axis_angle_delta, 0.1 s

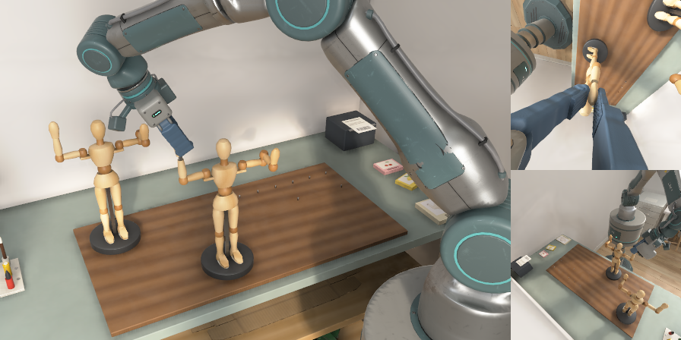R 467 382 334, 15 -46 -88, 98 20 6, 12. Camera -488 466 844, 83 -20 -51, -23 -97 0

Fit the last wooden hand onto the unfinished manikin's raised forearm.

position: 0.1 -0.1 -0.2; gripper: 0.9
